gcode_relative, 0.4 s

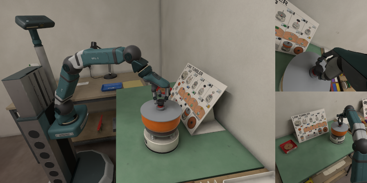R 639 -296 236, 0 0 -100, 88 -47 0, 7, tips -2 31 124, 29 61 125, 6 44 71. Camera 519 -873 575, 3 90 -44, 99 -7 -8

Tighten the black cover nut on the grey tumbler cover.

G91 G1 X0.0 Y0.1 Z0.0 A0.0 B0.0 C0.0 S0.0
M100 (thumb) 5.6 1.1 -1.4
M100 (index) -5.7 2.2 0.9
